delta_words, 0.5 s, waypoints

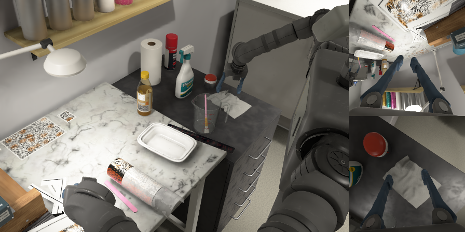R 327 990 1372, -7 97 23, 100 6 5, 87. L -194 760 563, -26 71 66, -96 -24 -12, 22. Camera 1047, 4 65 76, 100 -6 0

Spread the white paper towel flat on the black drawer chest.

R right 9 down 2 away 5 tipnear 4 cw 23 L right 0
